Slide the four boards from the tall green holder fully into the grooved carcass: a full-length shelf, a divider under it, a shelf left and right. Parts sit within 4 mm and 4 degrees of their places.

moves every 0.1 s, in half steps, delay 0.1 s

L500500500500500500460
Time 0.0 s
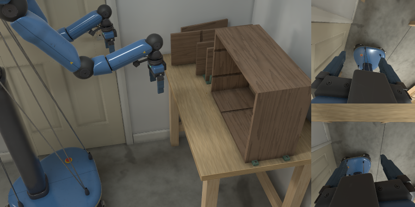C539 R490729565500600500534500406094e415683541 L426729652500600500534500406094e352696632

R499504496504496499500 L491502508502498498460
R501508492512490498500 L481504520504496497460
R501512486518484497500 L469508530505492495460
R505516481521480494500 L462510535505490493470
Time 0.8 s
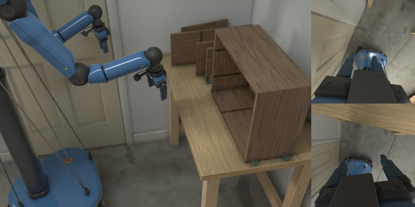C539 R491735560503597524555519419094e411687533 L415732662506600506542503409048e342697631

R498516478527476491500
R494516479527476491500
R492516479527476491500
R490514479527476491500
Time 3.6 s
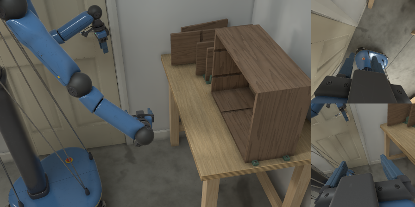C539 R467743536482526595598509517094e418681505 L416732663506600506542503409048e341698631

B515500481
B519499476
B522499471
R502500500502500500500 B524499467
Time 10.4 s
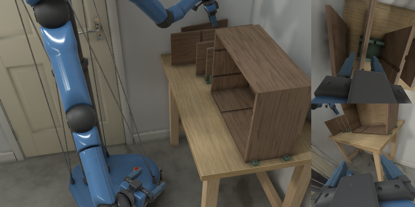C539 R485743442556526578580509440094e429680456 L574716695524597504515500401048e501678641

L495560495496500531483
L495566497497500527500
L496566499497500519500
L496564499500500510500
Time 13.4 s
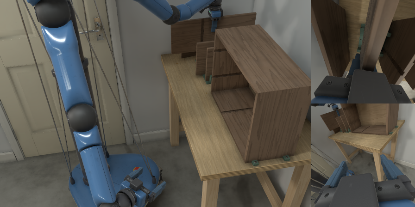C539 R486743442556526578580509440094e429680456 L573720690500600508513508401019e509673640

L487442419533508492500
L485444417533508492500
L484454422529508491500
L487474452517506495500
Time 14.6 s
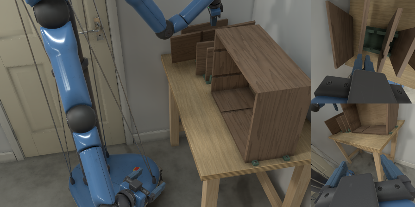C539 R485743442556526578580509440094e429680456 L570705675506595531515529406017e502685623

L500502512
hold
hold
hold
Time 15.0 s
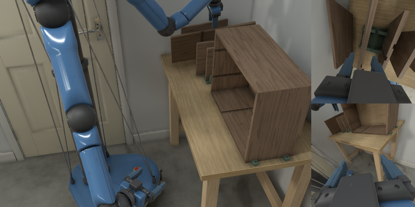C539 R485743442556526578580509440094e429680456 L570705678505596527518526405048e504683627

hold
hold
hold
hold
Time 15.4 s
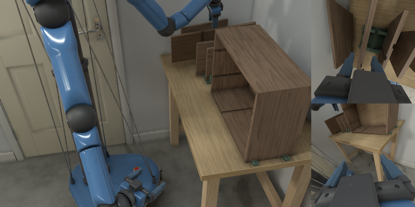C539 R485743442556526578580509440094e429680455 L570705677505596527518526405048e504683627

L508532509498500502500
L516566519499500504500
L513586526499500504500
L505592528499500504483
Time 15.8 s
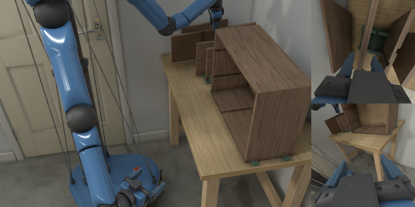C539 R485743442556526578580509440094e429680456 L572715680503596527517526405048e504682627

L500584524
L500570520
L499552514
L499536508
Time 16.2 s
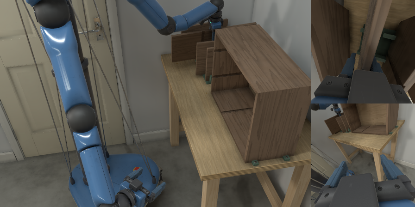C539 R485743442556526578580509440094e429680456 L572732685501597526517525405034e504682629

L501518504
hold
hold
L500500500500500500469
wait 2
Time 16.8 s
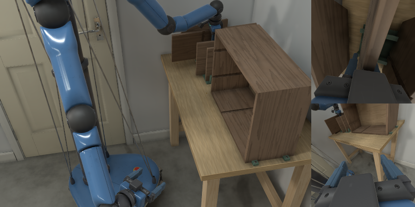C539 R485743442556526578580509440094e429680456 L572736686501597526517525405031e504682629

hold
hold
hold
L498496500
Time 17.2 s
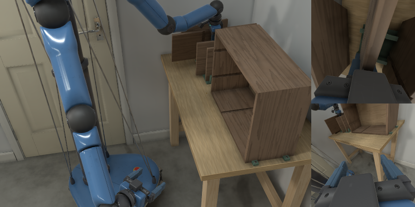C539 R485743442556526578580509440094e429680456 L573736686501597526516525405019e504682629

L498484500
L498468500
L500446500
L500434500
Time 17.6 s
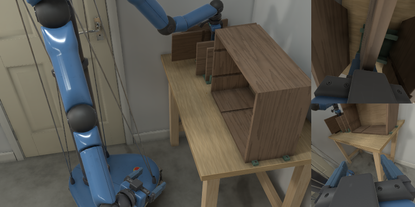C539 R486743442556526578580509440094e429680456 L572734686500597525516525405019e503682629

L500428498
L500436498
L500460500
hold
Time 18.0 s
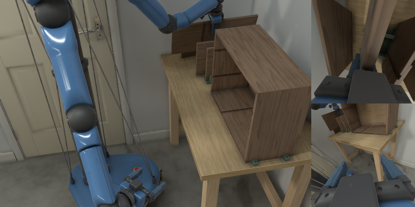C539 R485743442556526578580509440094e429680456 L573721686501597525517525405019e505680630

hold
hold
hold
hold
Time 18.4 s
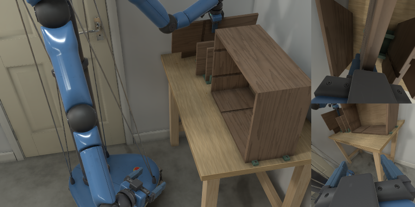C539 R486743442556526578580509440094e429680456 L573720686501597525517525405019e505680630

L497490496
L495488497
hold
L498492498502500498500
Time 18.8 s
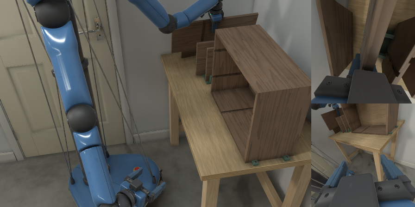C539 R485743442556526578580509440094e429680456 L572720686501597526517525405019e505681630

hold
L498490498502500500500
L499478492504500499500
L501456482508502497500
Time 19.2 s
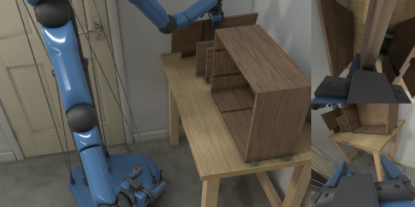C539 R485743442556526578580509440094e429680456 L572720686501597526517525405019e505681630

L499438464515504493500
L495432440522504488500
L490432423526506485500
L486432415528506485500
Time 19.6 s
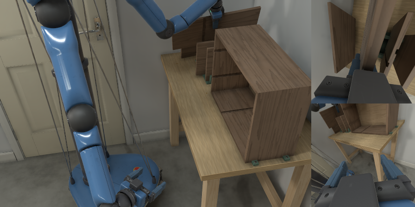C539 R486743442556526578580509440094e429680456 L572708676509592538517536408019e502685624

L482432414529506482500
L478434413529508480500
L474434415529510478500
L472436414529510478500
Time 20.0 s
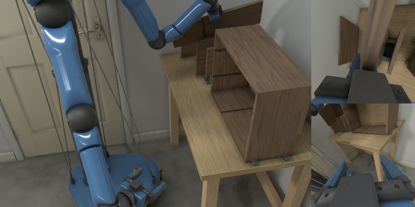C539 R486743442556526578580509440094e429680455 L568695658523580555518552417019e492692611

L470438412527510481500
L465442411527512481500
L463448409527514481500
L461454408527516483500
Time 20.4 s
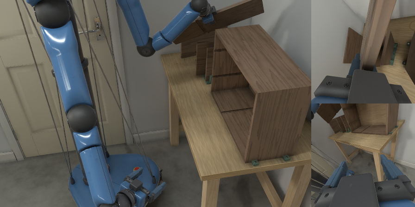C539 R485743442556526578580509440094e429680456 L562683639539563567520565427019e479696602

L456458406528516485500
L452462407527520483500
L449468412527522483500
L448470416527522483500
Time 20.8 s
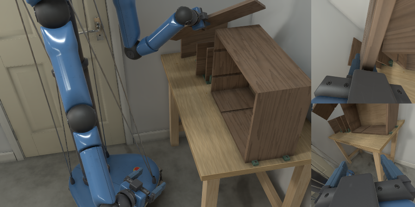C539 R485743442556526578580509440094e429680456 L552675618555544571519576438019e464698600

L451470422525524483500
L456472427525526481500
L459474430525526481500
L463478434523526482500
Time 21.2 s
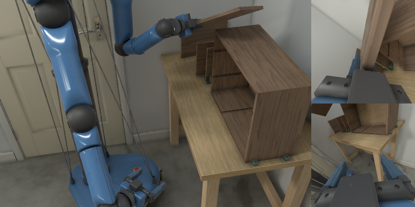C539 R485743442556526578580509440094e429680456 L542669601572524565519584449020e452698609

L467482433523528482500
L471486430523528480500
L474494427521530482500
L480508422521530484500
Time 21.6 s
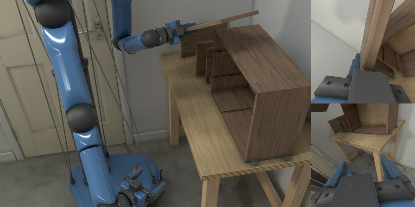C539 R485743442556526578580509440094e429680456 L534666586586505551520588457020e449696619

L482524416524530487500
L488544411525528491500
L492560410524526498500
L492572414523522502500
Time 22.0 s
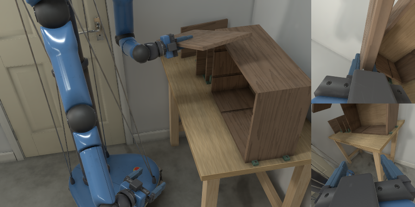C539 R485743442556526578580509440094e429680456 L531674568595493530517593468019e451695625

L489580421525516505500
L489584427526514507500
L488588435526512509500
L487592441528510509500
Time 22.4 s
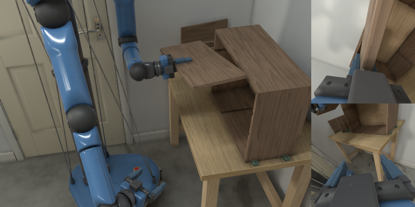C539 R485743442556526578580509440094e429680456 L529692551598496517507598483019e455696620

L500582453526508507500
L524556473519504505500
L541530490511502502500
L543510502
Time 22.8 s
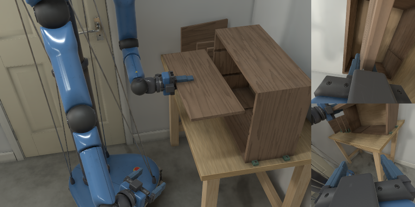C539 R485743442556526578580509440094e429680456 L532708543599501512499600499019e457697614

L532500506
L513494506
hold
L498492502501500496500
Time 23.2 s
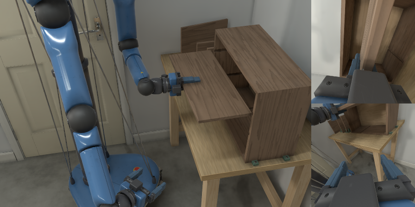C539 R486743442556526578580509440094e429680456 L538709543599502512498600500019e456698612

hold
L498494502501500494500
hold
L498496500
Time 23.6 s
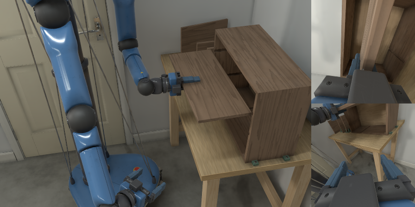C539 R485743442556526578580509440094e429680455 L538709544599501512499600500019e456698612

hold
L500494500
L502494500499502496500
L502494500499504494500
L502494500501504494500
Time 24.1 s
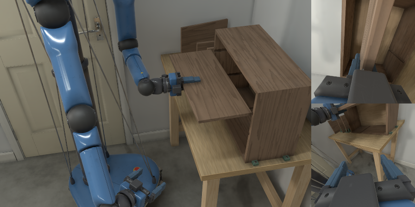C539 R485743442556526578580509440094e429680456 L538709543599501511499600500019e456698612

L502494500501502496500
hold
hold
L498494500
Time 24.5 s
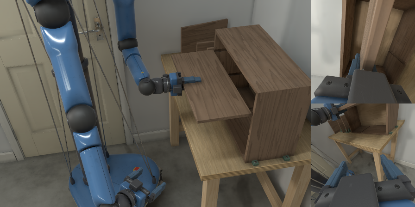C539 R485743442556526578580509440094e429680456 L539709543600500509500600500019e455697613

hold
hold
L501494504
hold
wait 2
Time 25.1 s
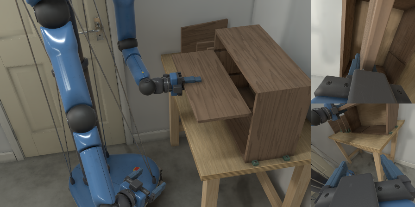C539 R485743442556526578580509440094e429680456 L539709544600500509500600500019e455697613

hold
L500494500499502496500
L502494502
L507494503
L509494502
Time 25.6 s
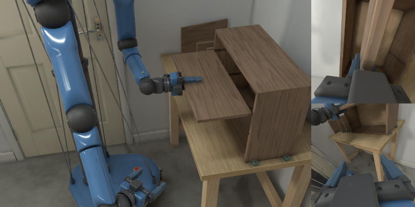C539 R485743442556526578580509440094e429680456 L539709544600500508500600500019e455697614

L508494501
L508494501
L509494502
L507494503
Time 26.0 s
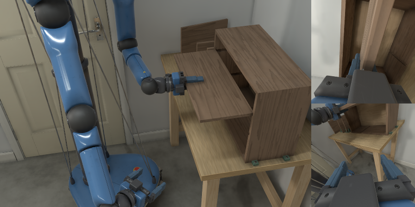C539 R485743442556526578580509440094e429680456 L542709544600500508500600500019e455698613

hold
hold
hold
L513494502
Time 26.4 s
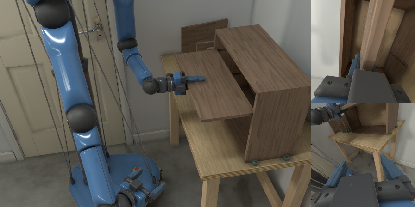C539 R485743442556526578580509440094e429680456 L543709544600500508500600500019e455698613

L529494505
L542494508
L552494509
L565494510
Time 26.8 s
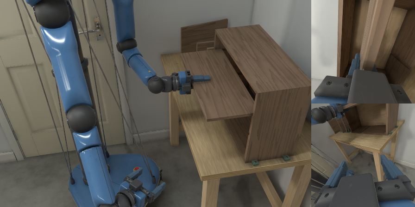C539 R485743442556526578580509440094e429680455 L550709545600500508500600500020e454698611

L574494513
L582494513
L588494514
L586494515
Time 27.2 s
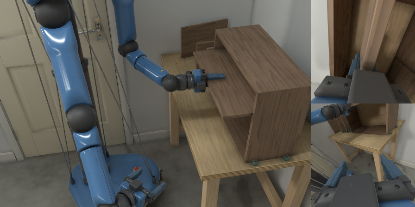C539 R485743442556526578580509440094e429680456 L567709548600500508500600500020e457698605

L580496514500498500528
L569496512
L559496512
L548496509
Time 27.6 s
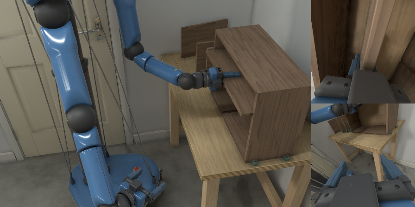C539 R485743442556526578579509440094e429680455 L584709550600500508500600500020e464698598

L536498508
L527502505
L525504504
L523506504
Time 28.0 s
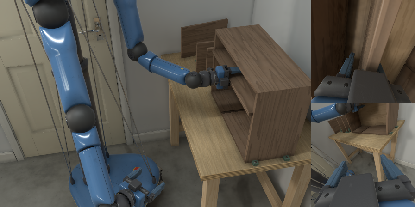C539 R485743442556526578580508440094e429680455 L590708552600499509501600500048e469697594

L523506504
hold
L511504502
hold
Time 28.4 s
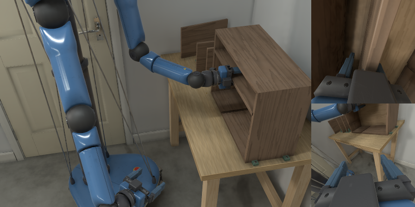C539 R485743442556526578580509440094e429680455 L593708552600499509501600500048e471697593

hold
L473504499
L438504497
L412504496
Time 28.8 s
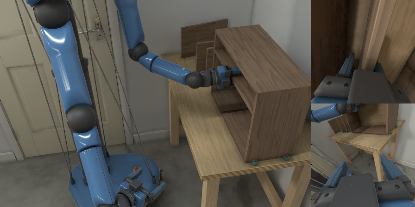C539 R485743442556526578580509440094e429680455 L589709552600500509500600500048e470697594

L399500494498500500500
L404498508492494501500
L419498523487486504500
L442500541479478508500
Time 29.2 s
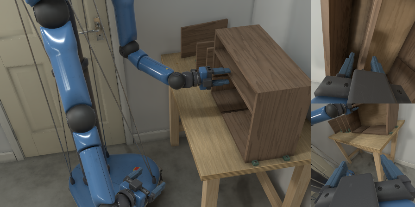C539 R485743442556526578580509440094e429680455 L569708552599501512499600496048e458698603

L463502552475474509500
L472504558476472511500
L475506562474472511500
L475506566474474511500
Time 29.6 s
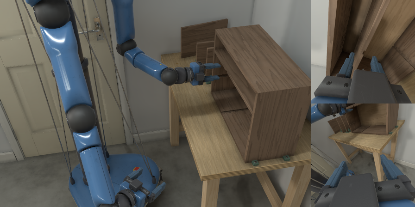C539 R485743442556526578580509440094e429680455 L561709564595512529495597478048e454698608

L478506569476474511500
L481504575476472511500
L484504578473472509500
L489502583473472509500
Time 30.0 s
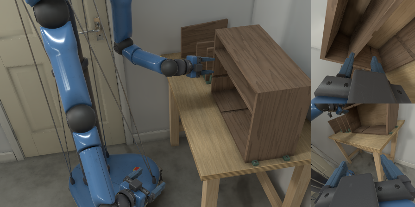C539 R485743442556526578580509440094e429680455 L556710579586527544494590458048e451697611

L490502587475474509500
L490500587476474511500
L491500585476474511500
L493500583474474513500
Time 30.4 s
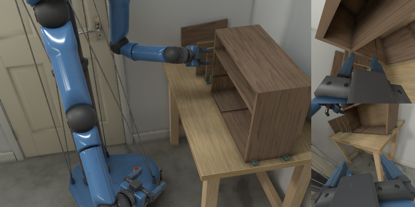C539 R485743442556526578580509440094e429680455 L554711598574542553497580440048e445697612

L494500580474476515500
L496498576472478515500
L495498574472480515500
L495492572470482514500
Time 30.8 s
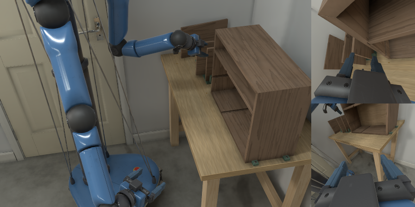C539 R485743442556526578580509440094e429680455 L553711616559561553501565424048e444697607

L497488570470482512500
L501486569468484512500
L509486570466488512500
L525490571466490512500
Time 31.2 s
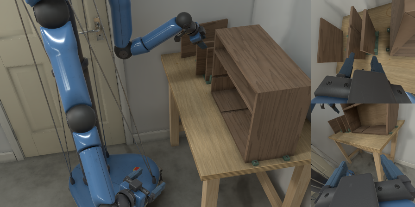C539 R485743442556526578580509440094e429680455 L552708631546578543506545411048e452698602

L543498569465490510500
L562506570467492510500
L573512568469492510500
L574514562469492510500
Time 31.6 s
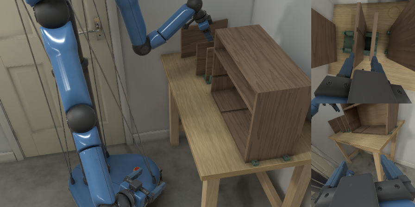C539 R485743442556526578580509440094e429680455 L563709646537590523509522403048e474697607

L569512556471490509500
L560506548477492506500
L545502536483492505500
L524500520491496504500
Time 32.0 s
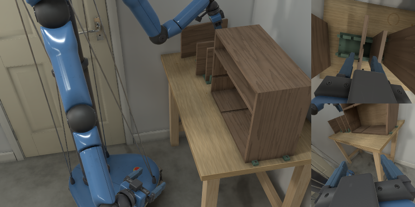C539 R485743442556526578580509440094e429680456 L578711658530595507514502401048e494689620

L507498505
hold
hold
hold
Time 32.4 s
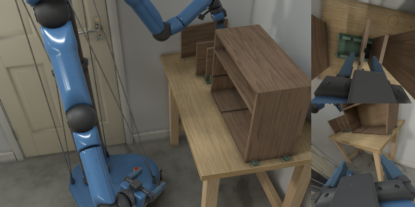C539 R485743442556526578580509440094e429680456 L579711660529596504515500401048e498687623

hold
L502502500
L502504500
hold
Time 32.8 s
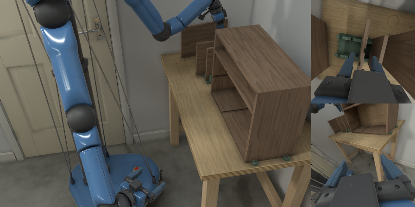C539 R485743442556526578580509440094e429680455 L580711659529596505515500401048e498687623

hold
hold
L498522500498500511500
L494546499496500521500
L494560499495500529500
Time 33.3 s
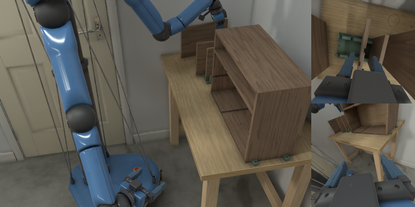C539 R485743442556526578580509440094e429680456 L580713659526596504515500401048e499686623

L494564499496500531483
L494568499497500527500
L494570499497500519500
L496564499498500511500
